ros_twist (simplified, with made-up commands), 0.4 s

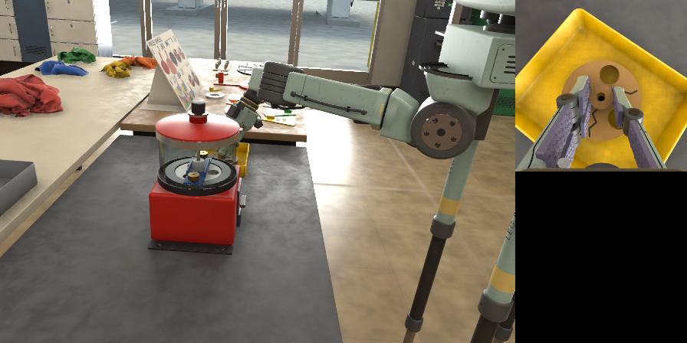R 694 -453 50, 44 32 -84, 59 -81 0, 24. Base. Camera 568 794 554, 1 -91 -42, -100 -4 6

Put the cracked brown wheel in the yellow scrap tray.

twist: {linear: {x: 0.001, y: 0.000, z: 0.001}, angular: {x: 0.00, y: 0.00, z: 0.00}}
gripper: {position: 0.046}
cmd_vel: {linear: {x: 0.000, y: 0.000}, angular: {z: 0.000}}
